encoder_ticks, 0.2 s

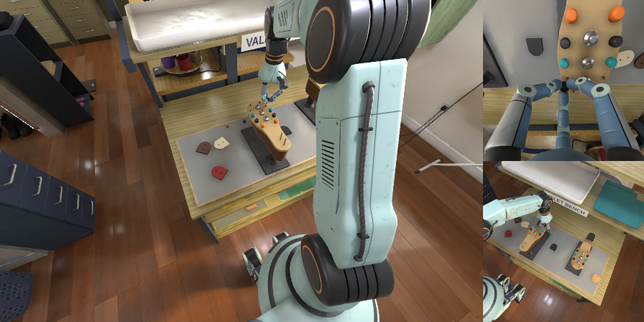R joints 17 26 78 2 67 -75, 527 -159 208, 0 -1 -100, 54 84 -1, 11, tips 0 -12 146, 12 7 146, -13 7 146. Torso joints 266. Base. Camera 37 182 661, 49 -22 -84, -41 -91 0
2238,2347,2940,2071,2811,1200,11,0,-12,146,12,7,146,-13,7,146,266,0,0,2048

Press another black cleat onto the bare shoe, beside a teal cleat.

2231,2348,2952,2073,2799,1191,0,0,-4,142,2,2,140,-2,1,141,266,0,0,2048
